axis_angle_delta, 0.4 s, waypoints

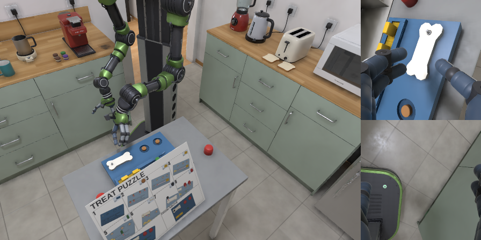R 278 -205 720, 32 -22 -92, 21 -93 29, 126, tips 0 -75 146, 12 74 147, -12 74 147. L 569 166 962, 68 29 -68, -16 -84 -52, 36, tips 0 27 146, 12 -26 147, -12 -26 147. Base. Camera 1088 693 1826, -65 -27 -71, -43 90 4

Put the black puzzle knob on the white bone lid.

right position: 0.0 0.0 0.0; thumb: 0.0 0.0 0.0; index: 0.0 0.0 0.0; middle: 0.0 0.0 0.0
left position: 1.3 1.2 -1.0; rotation: 0.35 -0.27 -0.90 28.2; gripper: 3.7; thumb: 0.0 0.0 0.0; index: 0.0 -0.1 0.0; middle: 0.0 0.0 0.0
base: 0.0 0.0 0.0
